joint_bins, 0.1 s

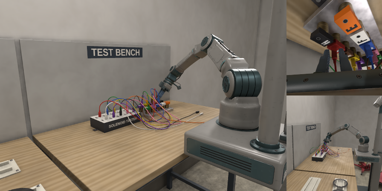R joints 47 60 30 70 11 51 -93, 684 -230 87, 34 46 -82, -81 58 -1, 20. Torso joints 558. Base. Camera -201 786 377, 70 -69 -20, -70 -71 -1

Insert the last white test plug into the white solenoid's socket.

129 123 127 129 126 131 128 46 128 128 128 128
